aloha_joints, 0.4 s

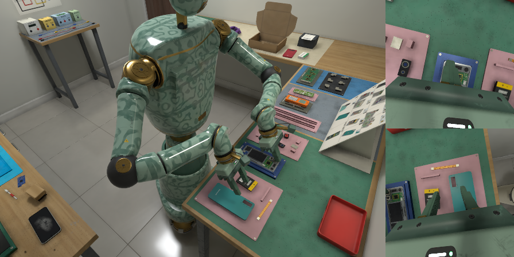R joints 64 54 -77 126 67 -95 -81, 470 -211 80, 50 2 -87, 4 -100 0, 50. L joints 66 16 -82 95 64 -103 -70, 517 22 31, 47 -1 -88, 0 -100 1, 0. Torso joints 325. Base. Camera 629 -642 752, -48 57 -67, 79 61 -4
[1.146, 0.273, -1.427, 1.662, 1.123, -1.789, -1.229, 0.00, 1.118, 0.938, -1.336, 2.198, 1.163, -1.649, -1.412, 0.46, 0.325, 0.000, 0.000, 0.000]

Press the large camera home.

[1.140, 0.269, -1.432, 1.638, 1.122, -1.768, -1.248, 0.00, 1.122, 0.937, -1.335, 2.193, 1.168, -1.649, -1.416, 0.46, 0.324, 0.000, 0.000, -0.001]
